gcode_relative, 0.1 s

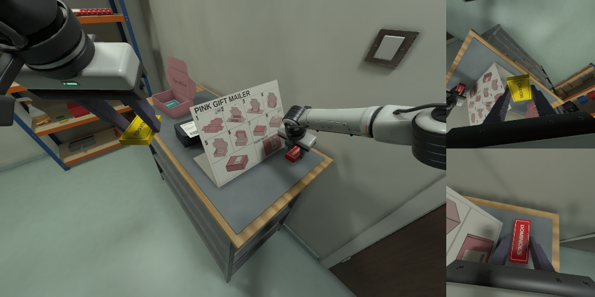R 675 -324 29, 33 -38 -86, -76 -65 0, 46. L 432 171 333, 50 1 -87, 0 100 1, 54. Base. Head 0 42. Camera 154 0 520, 74 0 -67, 0 -100 0

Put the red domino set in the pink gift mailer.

T1 G91 G1 X0.0 Y0.0 Z0.0 A0.0 B0.0 C0.0 S39.4
T2 G91 G1 X0.0 Y0.0 Z0.0 A0.0 B0.0 C0.0 S47.3
